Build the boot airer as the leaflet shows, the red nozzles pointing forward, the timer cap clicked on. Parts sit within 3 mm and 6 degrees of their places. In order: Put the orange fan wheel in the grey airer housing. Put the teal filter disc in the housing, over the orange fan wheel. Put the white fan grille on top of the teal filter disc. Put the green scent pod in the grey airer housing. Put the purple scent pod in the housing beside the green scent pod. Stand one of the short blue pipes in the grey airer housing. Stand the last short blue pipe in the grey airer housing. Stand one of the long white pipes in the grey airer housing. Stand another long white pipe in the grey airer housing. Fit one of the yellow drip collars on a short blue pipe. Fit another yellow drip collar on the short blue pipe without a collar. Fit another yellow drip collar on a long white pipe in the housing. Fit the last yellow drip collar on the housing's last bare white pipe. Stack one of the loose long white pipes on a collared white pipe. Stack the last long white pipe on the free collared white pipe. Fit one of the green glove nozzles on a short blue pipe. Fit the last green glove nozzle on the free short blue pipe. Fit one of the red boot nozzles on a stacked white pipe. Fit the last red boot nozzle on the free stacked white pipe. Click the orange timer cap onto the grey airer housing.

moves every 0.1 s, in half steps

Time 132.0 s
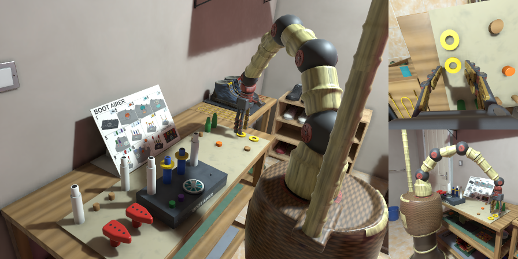C526 R572668603500600500438500421064e585531524

hold
R500510496
R498522496
R498524496
R499514498
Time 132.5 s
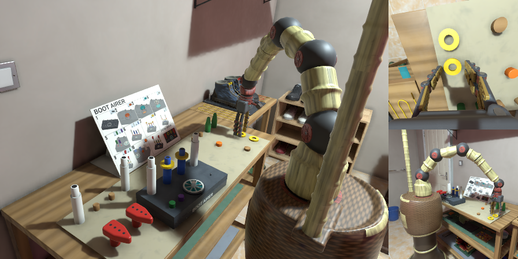C526 R571672603500600500438500421064e584534525

hold
hold
R501496497
hold
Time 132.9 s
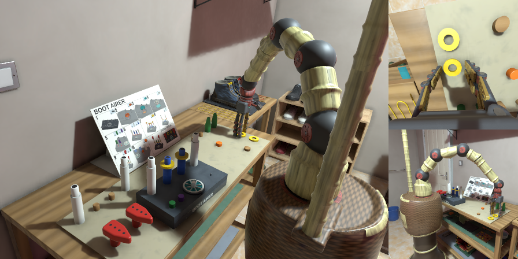C526 R571673603500600500438500421064e584534525

R501498497500500500476
R502496499
hold
hold
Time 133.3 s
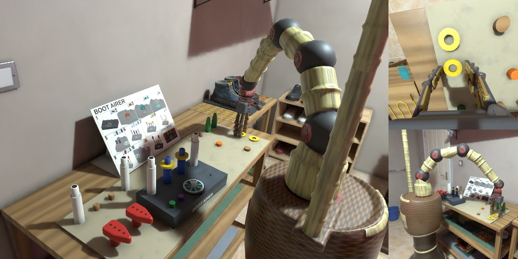C526 R572673603500600500438500421061e584535526

hold
hold
hold
hold
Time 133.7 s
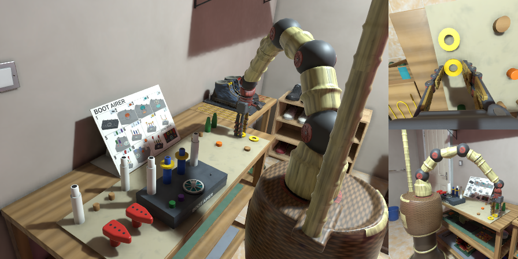C526 R572673603500600500438500421050e584535526

R499494498
R497484495
R494472488
R485458472
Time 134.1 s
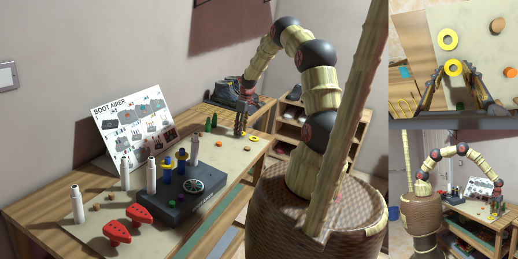C526 R571671603500600500438500421050e584533524

R474448455
R460440437
R452434426
R449434420
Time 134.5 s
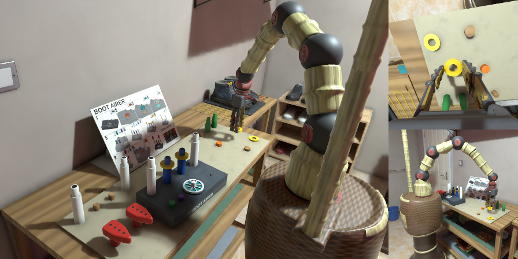C526 R563660591500600501438501421050e581520514

R448436419
R447438417
R447438415
R447440415
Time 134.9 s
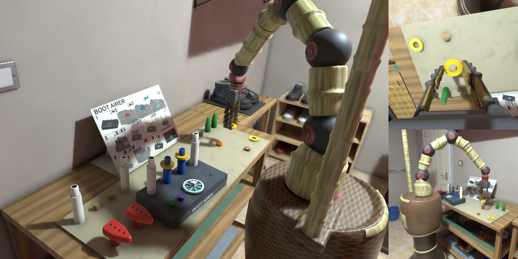C526 R551646572500600501438501421050e577508500

R447440415
R446442413
R444444414
R444446414
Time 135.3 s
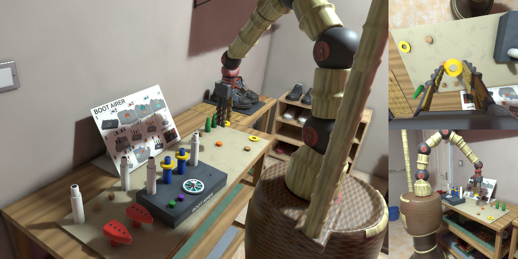C526 R539635554500600501438501421050e575498485

R444446414
R445448412
R442452411
R441456409
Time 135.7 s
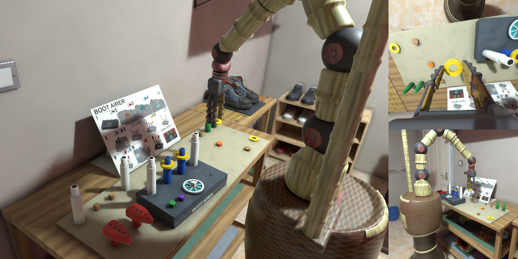C526 R527625536500600501438500421050e574491470

R441458409
R440462407
R441470409
R445482416
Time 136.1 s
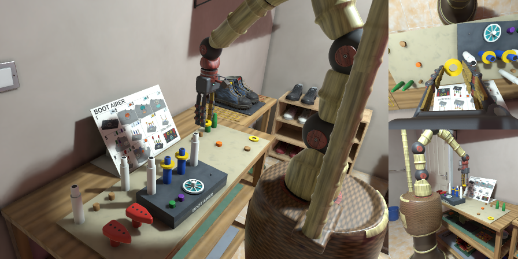C526 R515619517500600501438500421050e575487459

R450492427
R463506443
R475516461
R490518481
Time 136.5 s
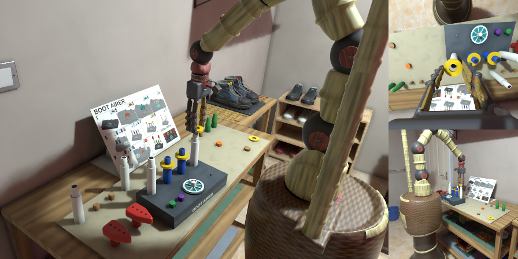C526 R507621506500600500438500421050e572487455

R497510495
R502504499
hold
hold
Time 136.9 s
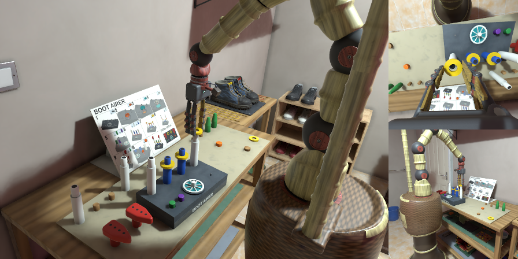C526 R507622506499600500438499421050e571487455

hold
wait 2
R504496503
hold
hold
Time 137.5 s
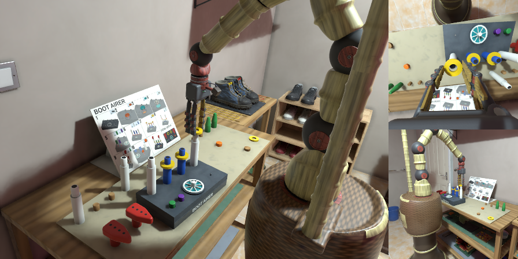C526 R507622506499600500438499421050e572487455

R504498500
hold
R503498501
R503502501
R503506501
R503508501
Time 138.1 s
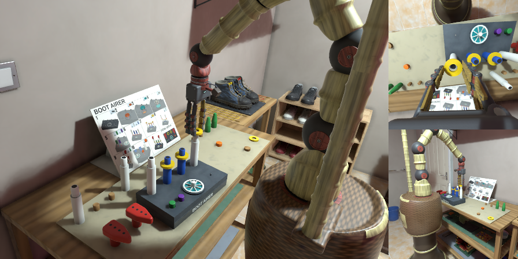C526 R507623506499600500438499421050e571488456

R502508499
R502508499
R502510499
R503508501
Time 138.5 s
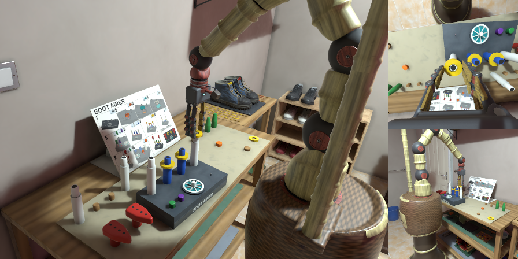C526 R507626506499600500438499421050e570488457

R503508501
R503508501
R504510498
R502508499
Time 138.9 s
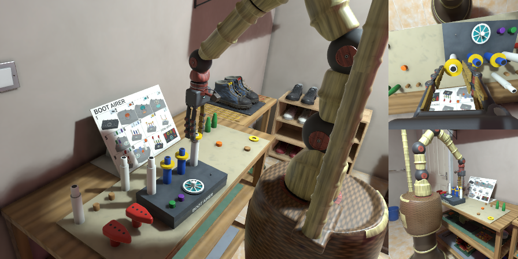C526 R507628506499600500438499421050e569489458

R503508501
R503508501
R504510500
R504510498
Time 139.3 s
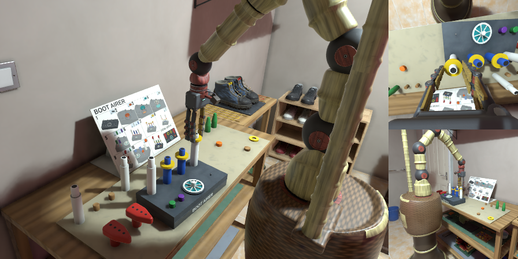C526 R507630506499600500438499421050e568490459

R502508499
R502506499
R503502501
hold
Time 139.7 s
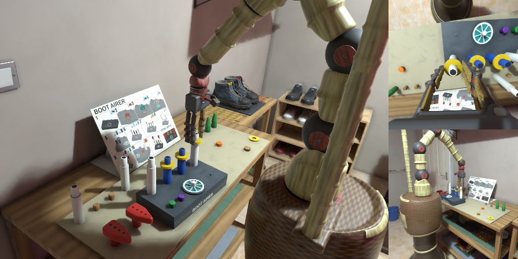C526 R507632506499600500438499421050e567491459

R503498501
hold
R503498501500500500514
hold
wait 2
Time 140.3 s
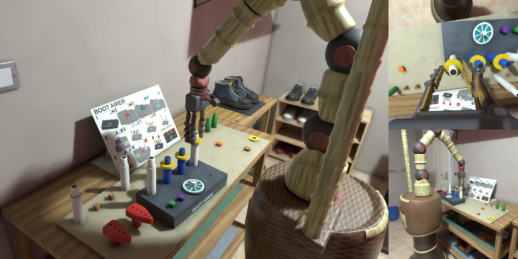C526 R507633506499600499438499421055e567491460

hold
R502496499
hold
R502484499
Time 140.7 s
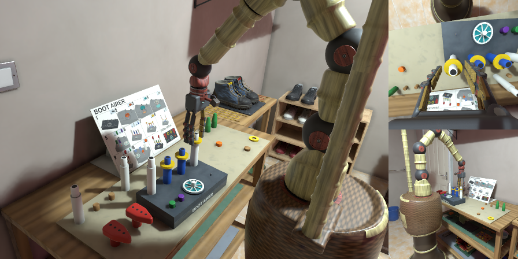C526 R507633506499600500438499421064e567491459

R503470501
R504448503
R509434504
R522430520
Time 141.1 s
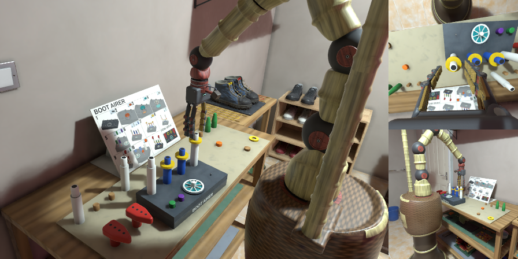C526 R508623507499600500438499421064e571488456

R538438539
R557460561
R569482577
R578506581
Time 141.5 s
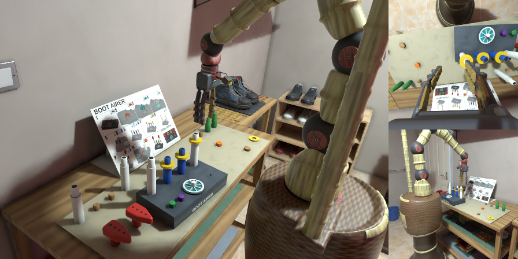C526 R518615518499600499438499421064e577485456

R579522583
R578534581
R577542579
R576548576
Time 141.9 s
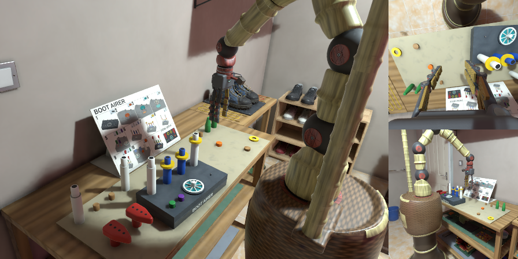C526 R534621535499600499438498421064e579488466

R573552575
R570554574
R572558573
R571558571
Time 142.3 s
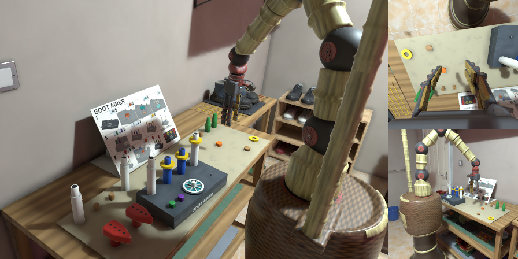C526 R547631549499600499438498421064e580494479

R569560572
R568560570
R568560570
R568560570
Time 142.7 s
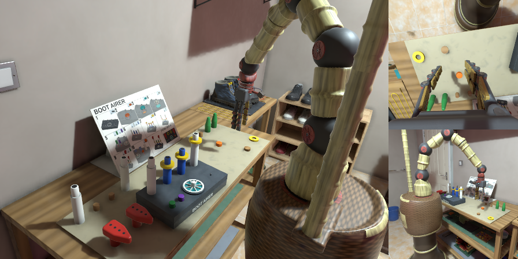C526 R563645567499600499438498421064e583503495

R568560570
R568558570
R568556570
R565550568
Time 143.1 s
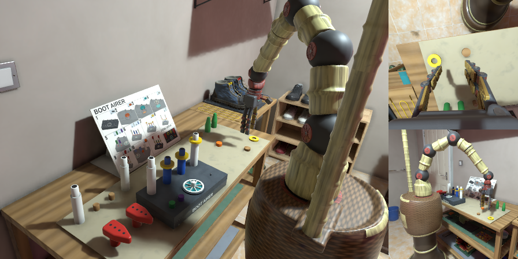C526 R576656580499600499438499421064e588514509

R558544560
R545538547
R532532531
R517522516
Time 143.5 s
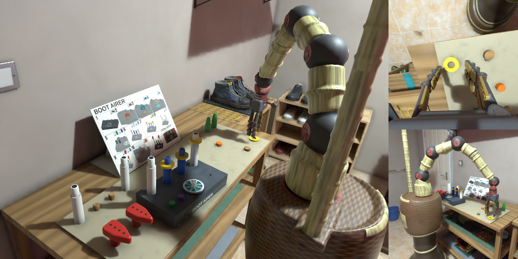C526 R587666593499600499438499421064e593524518

R507512505
R502506499
hold
hold
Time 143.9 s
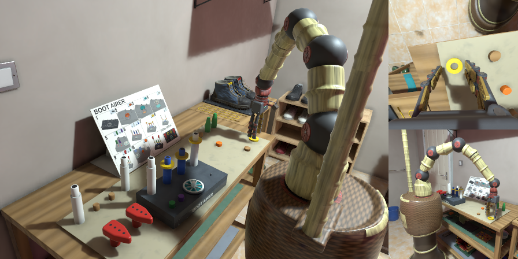C526 R588668594500600500438500421064e593525519

hold
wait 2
R497496495
hold
R497494495
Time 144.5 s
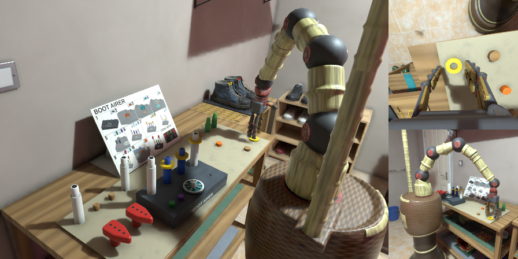C526 R588668593500600500438500421064e593525519

hold
R501496497
hold
R499508498
R496522497
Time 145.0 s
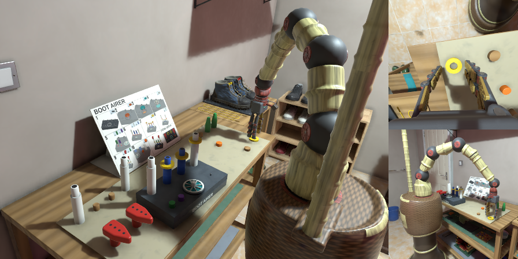C526 R588669593500600500438500421064e593526519

R495526496
R496518497
R499506498
hold
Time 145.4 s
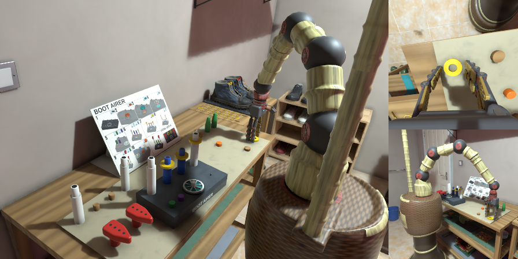C526 R587673593500600500438500421064e592529521

hold
hold
R501496497500500500476
hold
R502496499
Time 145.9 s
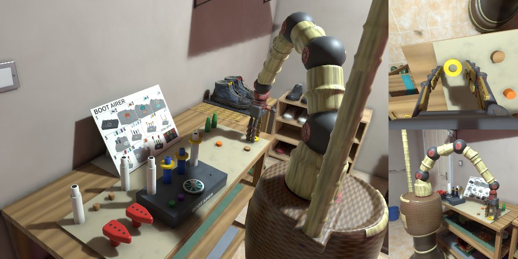C526 R587673593500600500438500421064e593528521

hold
hold
hold
hold
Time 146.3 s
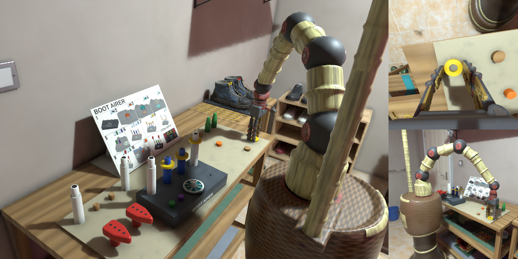C526 R587673593500600500438500421050e593529521

hold
hold
R500486496
R498472492
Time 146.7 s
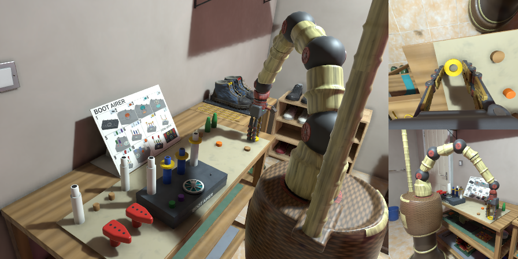C526 R587672593500600500438500421049e593528521

R490452485
R478438471
R462426454
R451422440500500500500
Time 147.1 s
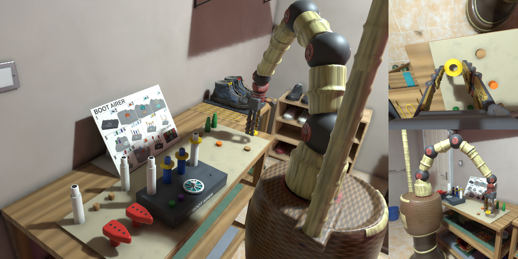C526 R581659586500600501438500421049e591519513

R441426431
R439430426
R438436424
R435440423
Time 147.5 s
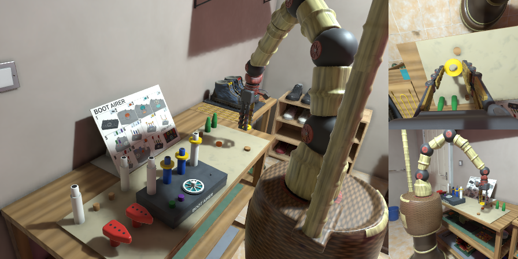C526 R569646571500600501438501421049e585506498

R433446420
R431448416
R430450414
R429452415
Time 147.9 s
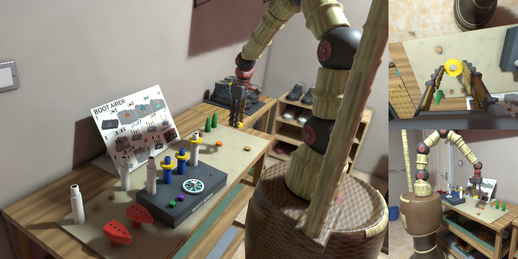C526 R554636555500600501438501421049e581496484

R429456415
R429460415
R429462415
R428462414
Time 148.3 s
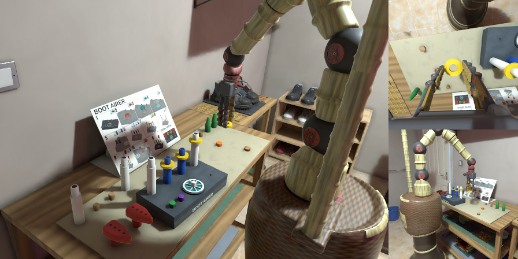C526 R539628537500600501438501421049e579490470

R428464414
R428466414
R426468415
R425470413
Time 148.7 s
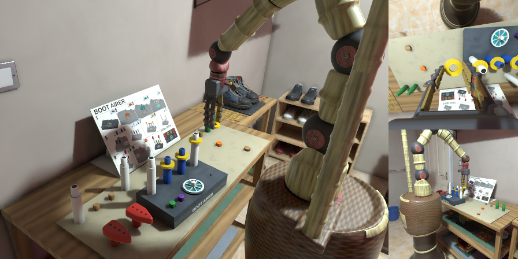C526 R526622522500600501438501421049e577487459

R425474413
R427476412
R425478413
R425480413
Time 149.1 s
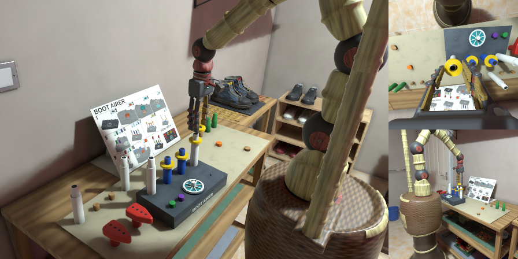C526 R508617501500600501438501421049e576485452

R425482413
R425484413
R425488413
R425492413
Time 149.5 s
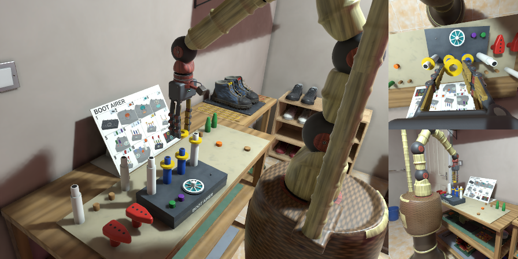C526 R492614483500600501438500421049e571485447

R425498413
R423502414
R431510419
R438516429
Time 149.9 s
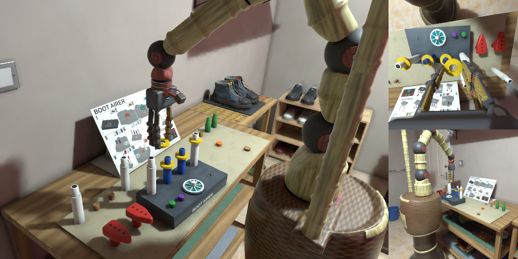C526 R477616465500600500438500421049e562488444

R453524445
R469526462
R483522480
R494514492
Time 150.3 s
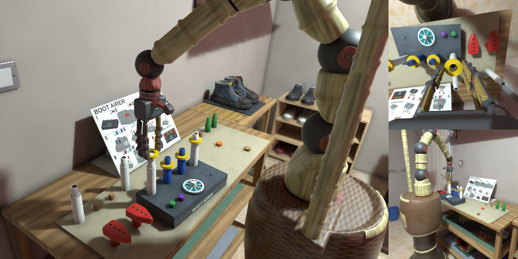C526 R470621458500600500438500421049e555491443

R501506497
hold
hold
hold
hold
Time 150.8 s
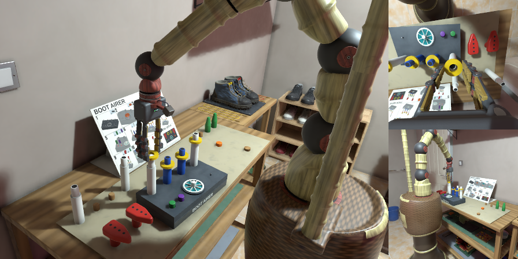C526 R470622458499600499438499421049e554491443

hold
R504496503
R506496503
hold
hold
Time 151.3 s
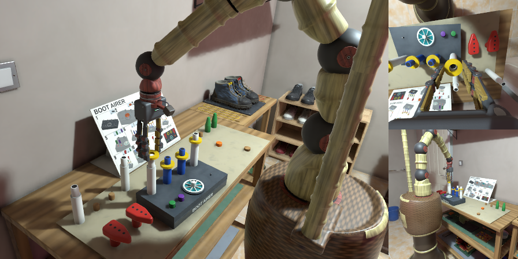C526 R470622458499600499438499421049e554491443

R503498501
hold
R503500501
R503504501
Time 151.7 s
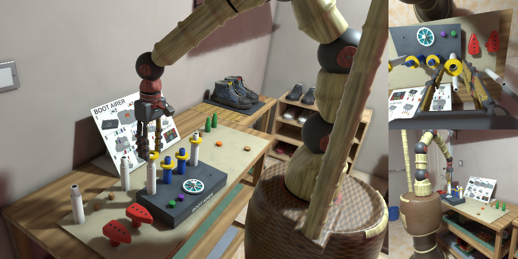C526 R470623459499600499438499421049e554491443

R503508501
R503508501
R503508501
R503508501
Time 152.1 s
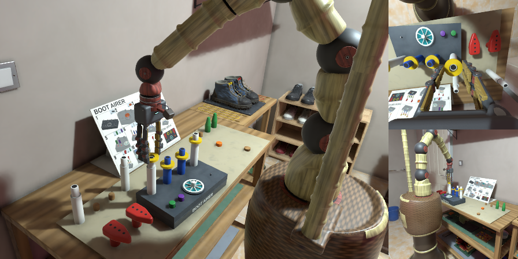C526 R470625459499600499438499421049e553492443

R503508501
R503508501
R503508501
R503508501
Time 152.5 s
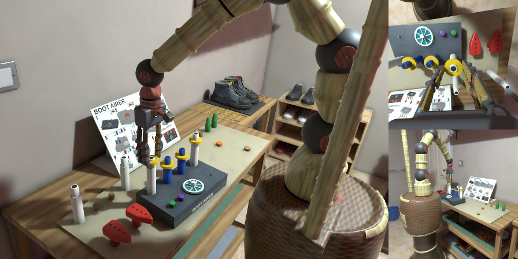C526 R470628459499600499438499421049e551493443

R503508501
R504508500
R504508500
R502508499
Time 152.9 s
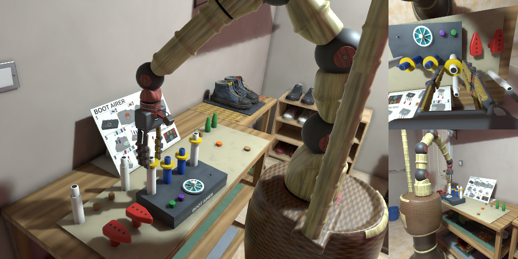C526 R470630459499600499438499421049e550494444

R502508499
R503508501
R503508501
R503504501
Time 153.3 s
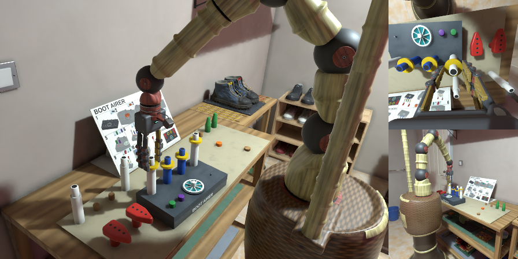C526 R470632459499600499438499421049e549495444

hold
R503496501
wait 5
R503496501500500500511
hold
hold
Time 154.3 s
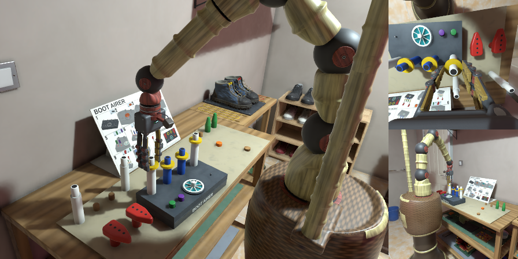C526 R470632459500600499438499421050e549495444

hold
hold
hold
R504492500
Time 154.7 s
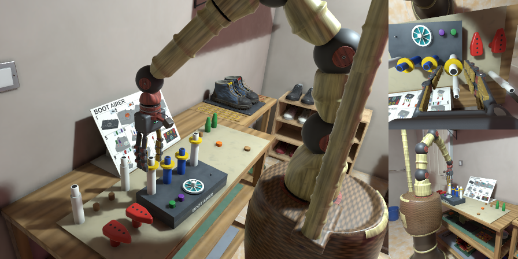C526 R470632459499600499438499421060e549495444

R504480500
R499464503
R492446506
R477440512
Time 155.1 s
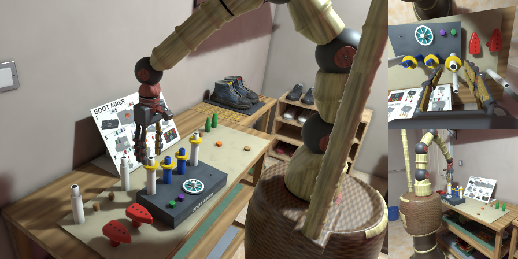C526 R469624459499600499438499421061e551493444

R453446518
R430464514498500501500
R408484501
R402500481
